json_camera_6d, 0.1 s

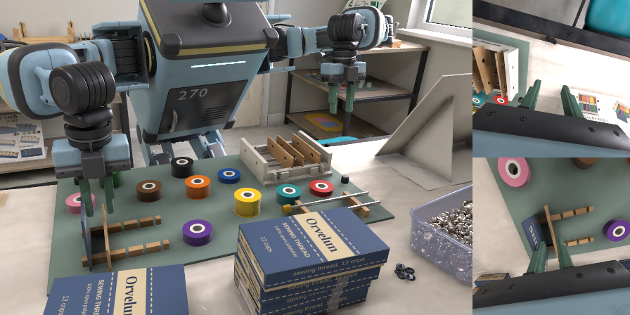R -233 84 653, -3 90 43, 94 -12 33, 22. L 287 -135 1046, 3 96 29, 94 -13 32, 40. Base. Camera 454, 2 -90 -44
{"right": {"position": [-0.233, 0.084, 0.653], "rotation": [-0.345, -0.411, 0.844, 0.938, -0.118, 0.326], "gripper": 0.022}, "left": {"position": [0.287, -0.135, 1.046], "rotation": [-0.347, -0.261, 0.901, 0.937, -0.131, 0.323], "gripper": 0.040}, "base": [0.000, 0.000, 0.000]}

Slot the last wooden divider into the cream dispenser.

{"right": {"position": [-0.232, 0.105, 0.662], "rotation": [-0.344, -0.416, 0.842, 0.939, -0.129, 0.320], "gripper": 0.022}, "left": {"position": [0.287, -0.135, 1.045], "rotation": [-0.347, -0.262, 0.900, 0.937, -0.131, 0.323], "gripper": 0.040}, "base": [0.000, 0.000, 0.000]}
